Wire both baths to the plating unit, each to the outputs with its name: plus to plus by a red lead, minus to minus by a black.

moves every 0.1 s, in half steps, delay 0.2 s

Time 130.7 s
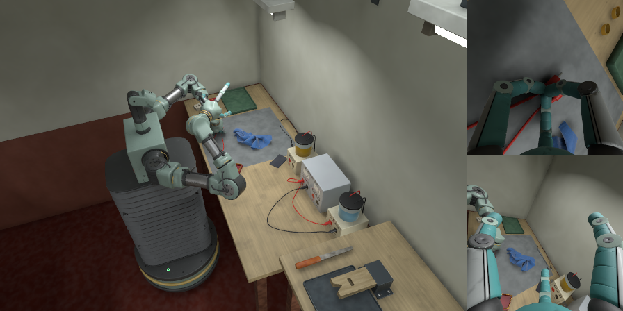C542 R468701572533507594594501466142t500418647i571541647m429541647e479746479 L450820668500585553501447585001t500507629i509497633m491497632e413746692

L497470500m510504493
L499456498t500499500i492502495m508503495
L499438498
L499424498502502499500
L499404496502508499500t500499500
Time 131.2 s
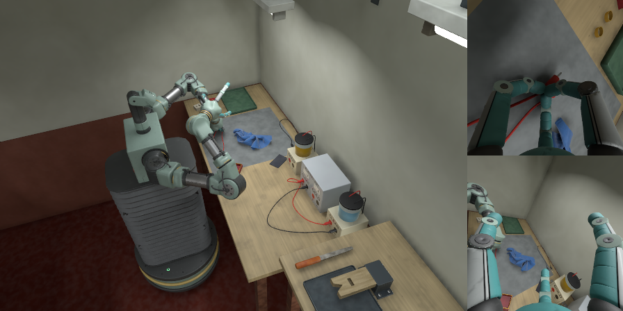C542 R468701572533507594594501466142t500418647i571541647m429541647e479746479 L449814668500585553501447585001t500507630i509497633m491497633e412742692

L498390491504516499500
L498376484507526499500
L496368478509536498500
L496368475510542500500
L496372475510546500500
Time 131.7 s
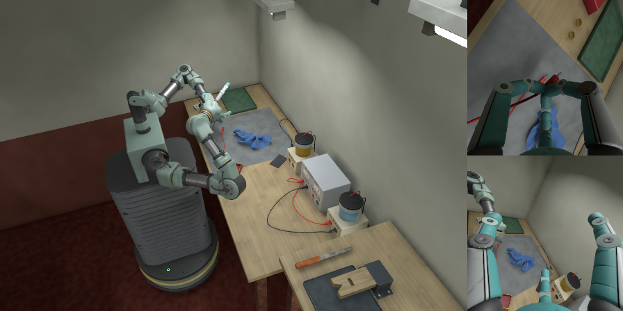C542 R468701572533507594594501466142t500418647i571541647m429541647e479746479 L450792666508583555511445583001t500507630i509497633m491497633e408726690

L496376475510546497500
L497378474510546497500
L497378474509546495500
L497378474509548495500
L496378475509548493500
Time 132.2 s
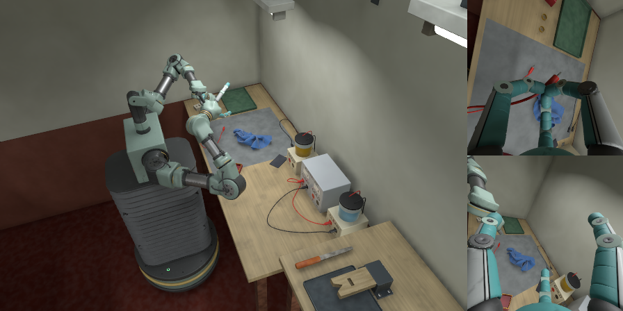C542 R468701572533507594594501466142t500418647i571541647m429541647e479746479 L450767661527579555536439571001t500507630i509497633m491497633e399709688

L496378475509548493500
L496378475509546493500
L496378475508546494500
L496378475507546492500
L496378475505548491500
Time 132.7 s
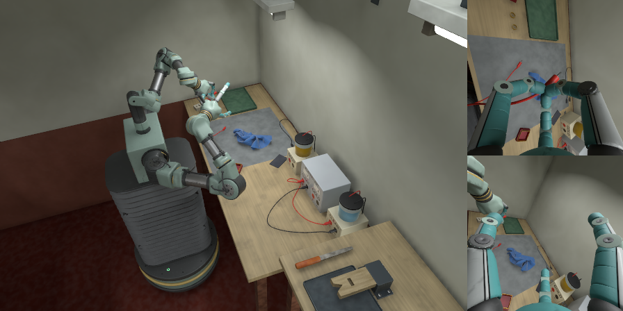C542 R468701572533507594594501466142t500418647i571541647m429541647e479746479 L450742655548574547554433551001t500507630i509497633m491497633e385699687

L497376477505548491500
L497376477507548489500
L497376477506548488500
L497378477504546489500
L497378477504546489500
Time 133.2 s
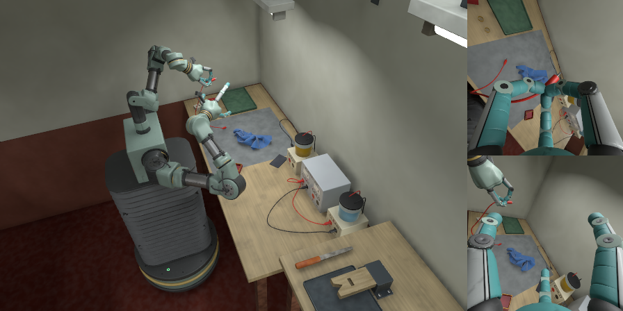C542 R468701572533507594594501466142t500418647i571541647m429541647e479746479 L451717650566569530563428528001t500507630i509497633m491497633e375696688

L497378477504548489500
L497378477501548489500
L497380477501548489500
L498384478500546487500
L498390478500542490500t500498499i491503494m509503494
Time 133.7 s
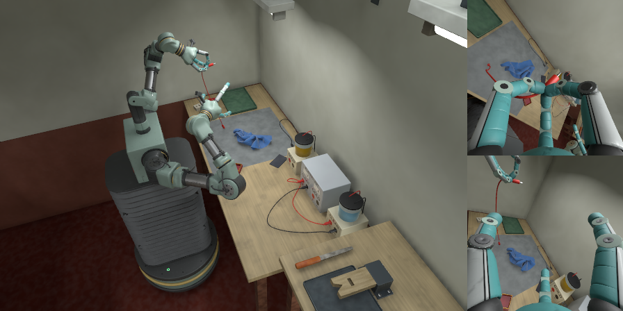C542 R468701572533507594594501466142t500418647i571541647m429541647e479746479 L451692645577564507563423506001t500507630i509497633m491497633e372694687

L498402481500536490500t500497499i490504493m509504493
L499416483498532491500m510504493
L499434488499526493500
L498450491499520496500i489504492
L498468494499512496500t500497498
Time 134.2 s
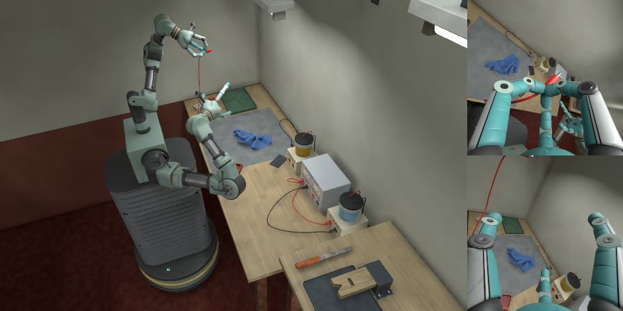C542 R468701572533507594594501466142t500418647i571541647m429541647e479746479 L451673640580559486558419490001t500507630i509497633m491497633e374691683

Lt500498500i492503495m508503495
hold
hold
Li491503494
hold
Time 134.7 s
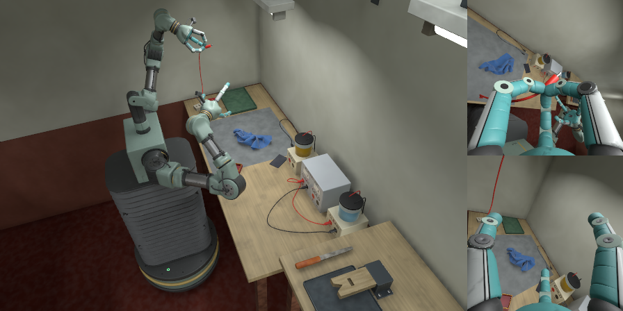C542 R468701572533507594594501466142t500418647i571541647m429541647e479746479 L452669640580557482556418488001t500507630i509497634m491496633e375690682

hold
hold
hold
L498498497
hold
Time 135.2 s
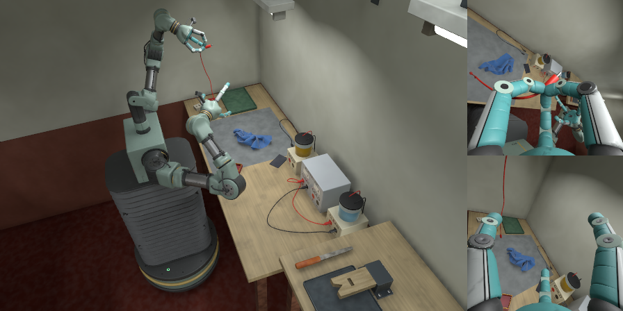C542 R468701572533507594594501466142t500418647i571541647m429541647e479746479 L452669640580557482556418488001t500507630i509497634m491496633e375690682

hold
hold
L497498500
hold
hold
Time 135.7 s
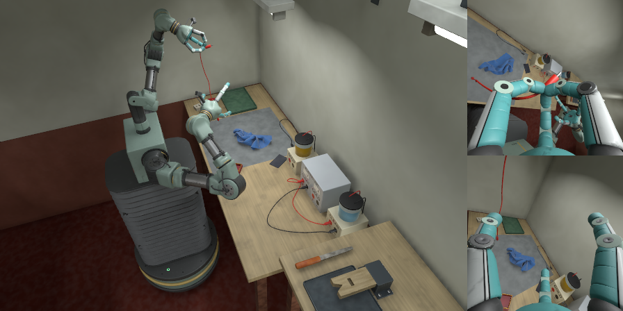C542 R468701572533507594594501466142t500418647i571541647m429541647e479746479 L452669639580557482556418488001t500507630i509497634m491496633e375690682

hold
hold
hold
hold
hold
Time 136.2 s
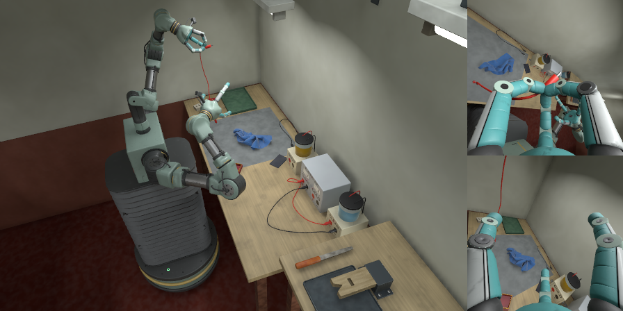C542 R468701572533507594594501466142t500418647i571541647m429541647e479746479 L452669640580557482556418488001t500507630i509497634m491496633e375690682

hold
hold
hold
hold
hold
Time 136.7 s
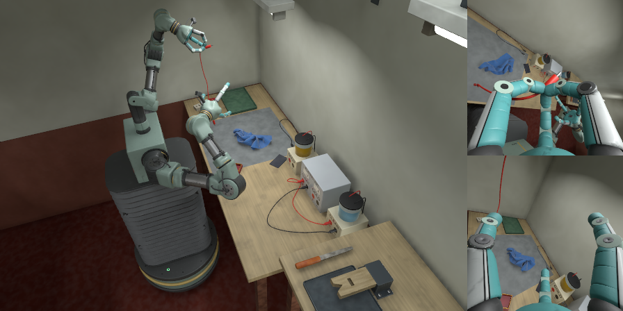C542 R468701572533507594594501466142t500418647i571541647m429541647e479746479 L452669640580557482556418488001t500507630i509497634m491496633e375690682

hold
hold
hold
hold
hold
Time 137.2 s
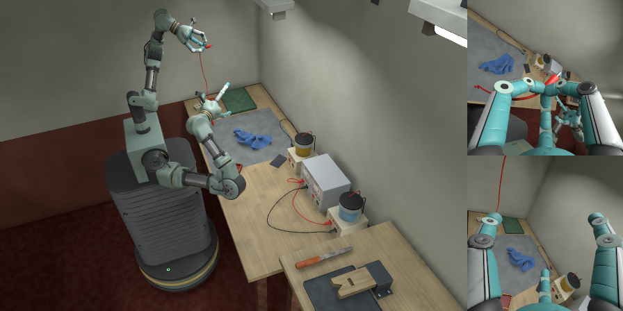C542 R468701572533507594594501466142t500418647i571541647m429541647e479746479 L452669640580557482556418488001t500507630i509497634m491496633e375690682

hold
hold
hold
hold
hold
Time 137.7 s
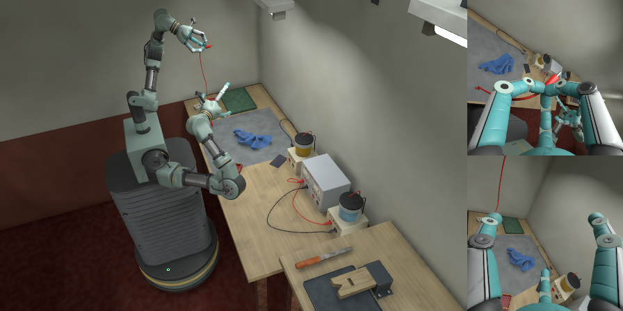C542 R468701572533507594594501466142t500418647i571541647m429541647e479746479 L452669640580557482556418488001t500507630i509497634m491496633e375690682

hold
hold
hold
hold
B500499500
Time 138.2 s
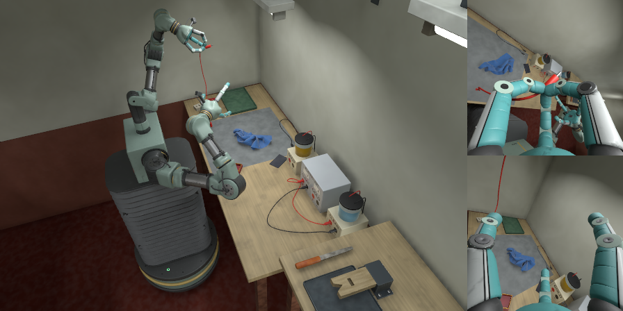C542 R468701572533507594594501466142t500418647i571541647m429541647e479746479 L452669640580557482556418488001t500507630i509497634m491496633e375690682

B500495500
B500488500
B500479499
B500471499
B501463499
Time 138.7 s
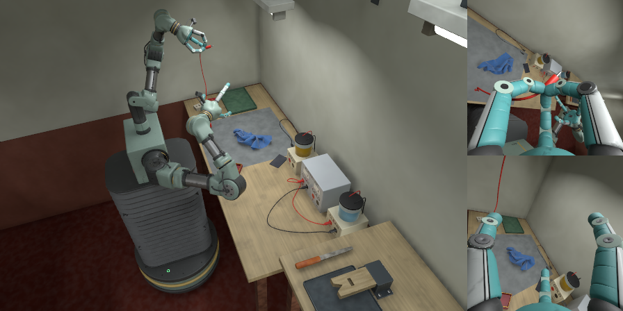C542 R469701569534508594594501466142t500418647i571541647m429541647e480747474 L453670636580557481556418488001t500507630i509497634m491496633e376690678

B501457499
B500451499
B500445498
B500440498
B500436498
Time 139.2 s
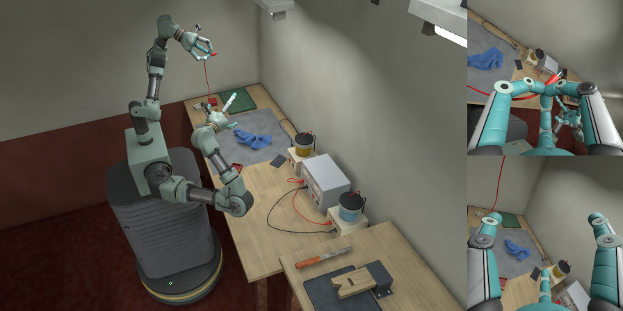C542 R477701545534507594594501466142t500418647i571541647m429541647e487747451 L461670612580557481556418487001t500507630i509497634m491496633e384690654

B501433498
B501431498
B501429498
B500429498
B500429498
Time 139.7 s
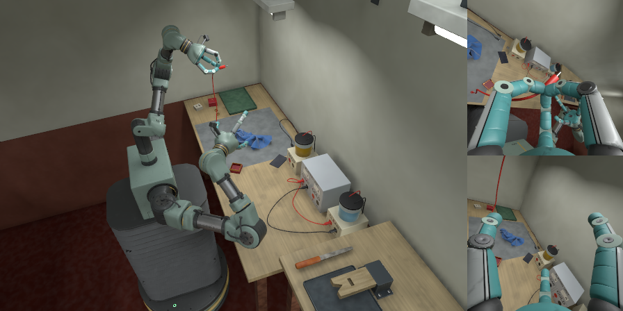C542 R489701509535507594594501465142t500418647i571541647m429541647e498746415 L473670576580557481556418487001t500507630i509497634m491496633e397690620

B500430498
B501432498
B501436498
B501440498
B500444499
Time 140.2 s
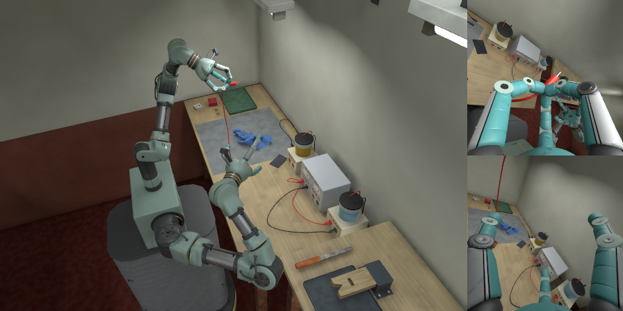C542 R500701471535507593593501464142t500418647i571541647m429541647e509746379 L485669539580557480556418486001t500507630i509497634m491496633e409690584

L494498505500500500500 B500450499
B500456499
B500463499
B500470499
B501477499
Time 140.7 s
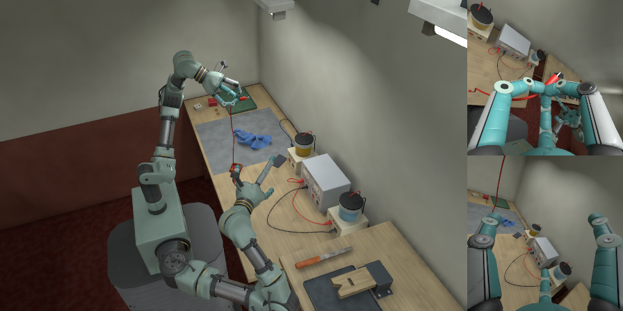C542 R508701446536507593593501464142t500418647i571541647m429541647e516746354 L493669514579557480556418486001t500507630i509497634m491496633e417690559

B501485499
B500493500
hold
hold
hold
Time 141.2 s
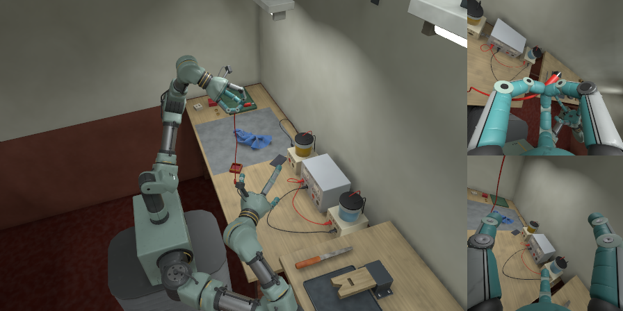C542 R510701439536507593593501464142t500418647i571541647m429541647e518746347 L495669507579558480556418486001t500507630i509497634m491496633e419690552

hold
hold
hold
hold
hold
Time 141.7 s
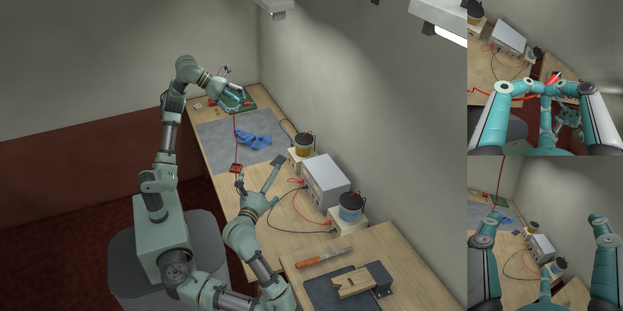C542 R510701440536507593593501464142t500418647i571541647m429541647e518746346 L495669507579557480556418486001t500507630i509497634m491496633e419690552

hold
L496500498
L500514487500496500500
L503532472501490502500
L510554454500484503500
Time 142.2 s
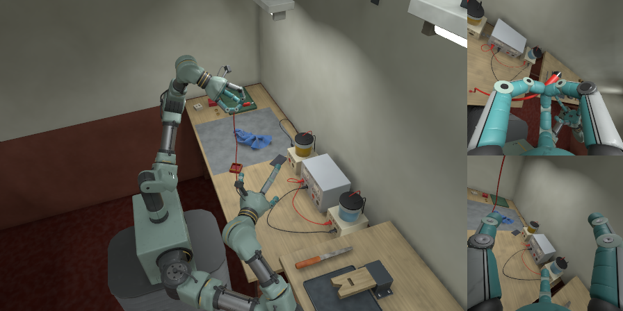C542 R510701440536507593593501464142t500418647i571541647m429541647e518746346 L495670507579557480556418486001t500507630i509497634m491496633e419690553

L513574442501480504500
L513596442501476504500
L511616456501474504500
L503626488501476504500
L495630522501478504500
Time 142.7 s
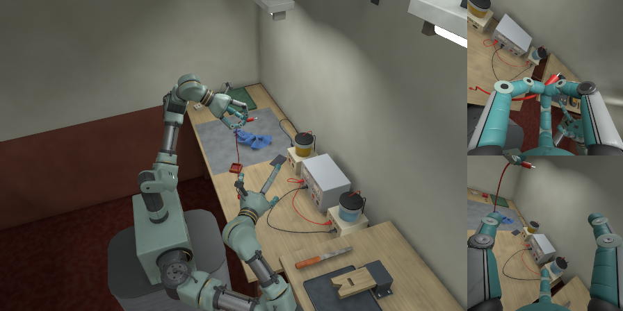C542 R510701440536507593593501464142t500418647i571541647m429541647e518746346 L498686498580559492559420494001t500507630i509497634m491496633e423691553

L486624554501482504500t500498499m509504494
L481620573500486503500
L479614583500488503500
L477610587500488503500
L478608589500488503500
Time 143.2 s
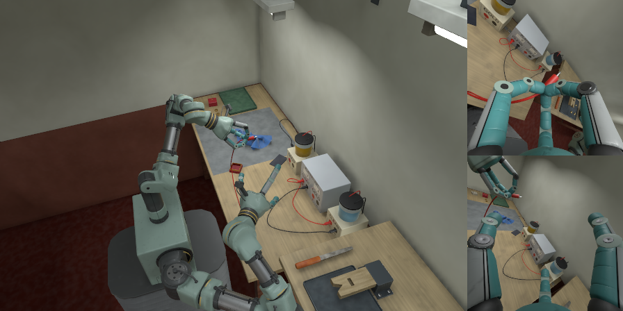C542 R510701440536507593593501464142t500418647i571541647m429541647e518746346 L496712508579561502561421501001t500507631i509497634m491496634e420704563

L478608589500488503500
L478608589500490503500
L478608589500490503500
L480610587501490504500
L484610586501488504500
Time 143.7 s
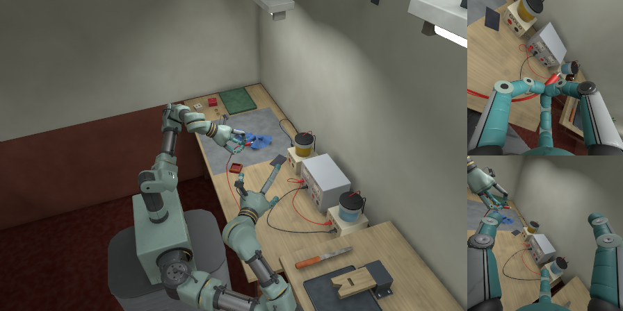C542 R510701440536507593593501464142t500418647i571541647m429541647e518746346 L492735526578562508562422507001t500507631i509497634m491496634e408724574

L493610585501488504500
L503610584499488506500
L519610582498490507500
L532608579499490508500
L548606574499490511500e502522503
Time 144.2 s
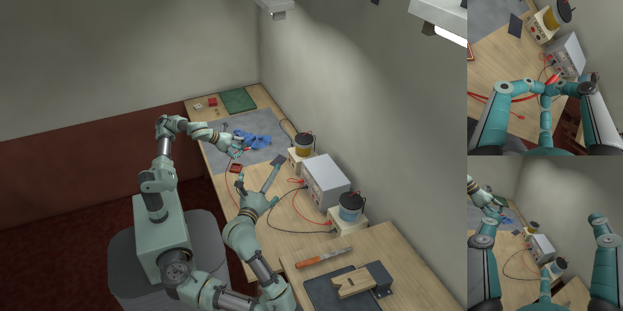C542 R510701440536507593593501464142t500418647i571541647m429541647e518746346 L492758544575565514564424512001t500507630i509497634m491496634e396741578

L560604570499490511500i490504493m509504493
L572600566497492512500t500497498i489504492m510505492
L577598562498492514500t500496498i488505492m511505492
L580598559498492514500
L581598558497492512500
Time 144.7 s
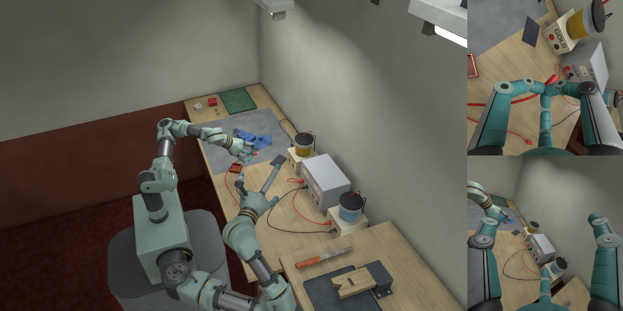C542 R510701440536507593593501464142t500418647i571541647m429541647e518746346 L504780559568572517569430518001t500507630i509497634m491496634e400745579

L583598557496492511500i488505491
L585594553497494510500
L583586544
L579576532500498503500
L569558522e574512485
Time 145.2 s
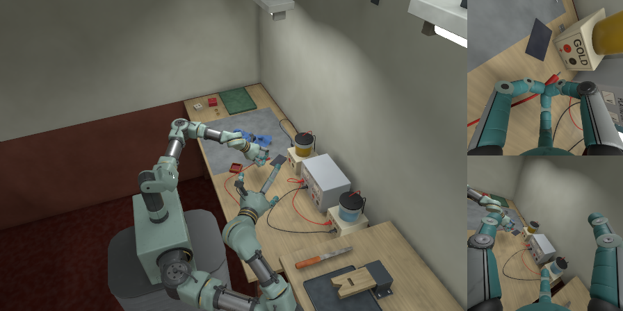C542 R510701440536507593593501464142t500418647i571541647m429541647e518746346 L521801571561577518574437522001t500507631i509497634m491497634e417747578

L558538515e569508484
L545518513e553504486
L535506508t500498499i491503494m509504494
L523500507
L517496505
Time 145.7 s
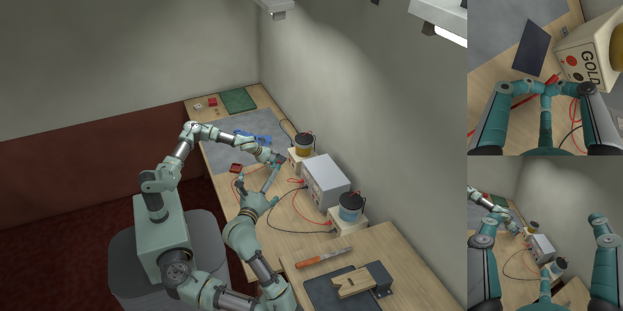C542 R510701440536507593593501464142t500418647i571541647m429541647e518746346 L533810576560578518574437523001t500507631i509497634m491497634e429749575

hold
hold
hold
hold
hold
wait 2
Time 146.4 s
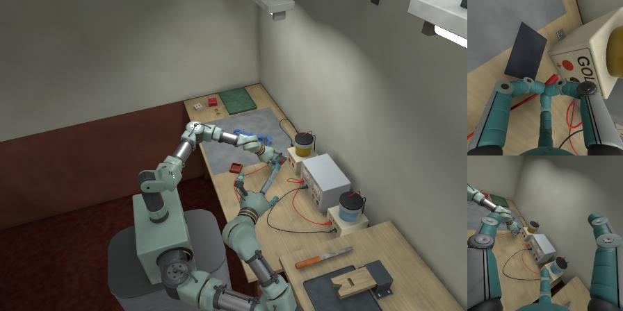C542 R510701440536507593593501464142t500418647i571541647m429541647e518746346 L535810576560578518574437523001t500507631i509497634m491497634e431749575

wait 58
L504498499500502503500
L512498499500504503500
L517498499499506506500
L518498501498506504500
L518498501
L517498505
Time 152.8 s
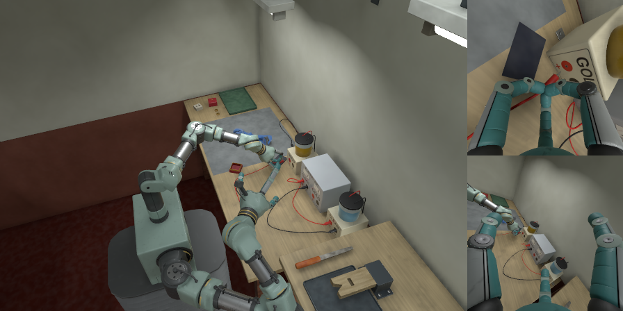C542 R510701440536507593593501464142t500418647i571541647m429541647e518746346 L537810576559579517576439521001t500507631i509497634m491497634e434749574

L515498503
L512498503
L511496501
L510496503
L510496503
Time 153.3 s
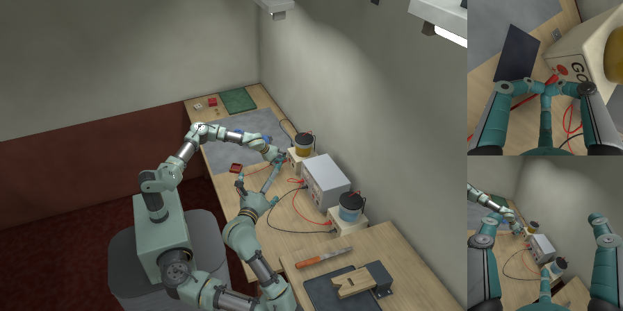C542 R510701440536507593593501464142t500418647i571541647m429541647e518746346 L541810577559580515577439521001t500507631i509497634m491497634e437749573

L508496501
L506496501
hold
Lt500497499i490504493m510504493
L502496499t500496498i489505492m511505492
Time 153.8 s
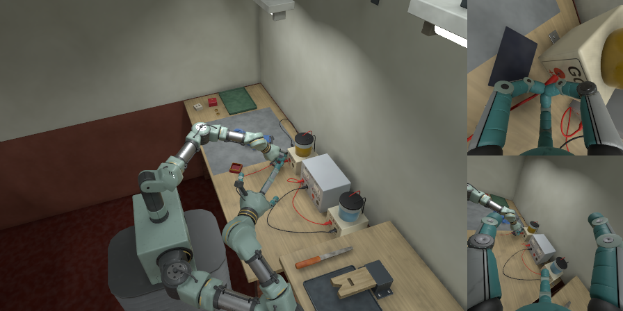C542 R510701440536507593593501464142t500418647i571541647m429541647e518746346 L543810578559580515577439521001t500507631i509497634m491496634e439750572

Lt500495497i488505491m512505491
hold
L503496500m512506491
L506496501503500498500t500497498i489505492m510505492
L510496503502500496500i490504493m510504493
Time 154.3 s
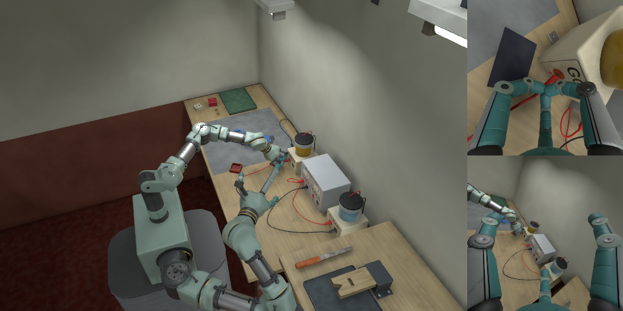C542 R510701440536507593593501464142t500418647i571541647m429541647e518746346 L543810578559580515577439521001t500506631i509496634m491496634e439750572

L511498501503500495500i489505492m510505492
L514496502502500493500t500496497m511506491
L515496503i488506491m512506491
L515496503t500496498
L515496503
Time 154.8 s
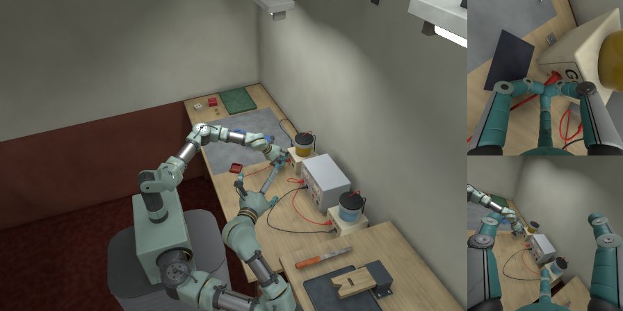C542 R510701440536507593593501464142t500418647i571541647m429541647e518746346 L544810579561578517575437520001t500506630i508495634m491495634e440750572

L514496502500500497500
hold
hold
hold
hold
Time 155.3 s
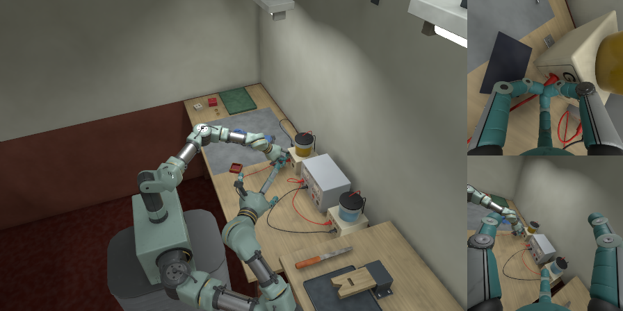C542 R510701440536507593593501464142t500418647i571541647m429541647e518746346 L546810579561577517574436520001t500505630i509494634m491494634e440751571

L504496499
L499496498
L495496497
L492496496
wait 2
L495496497t500498499i490505493m509505493
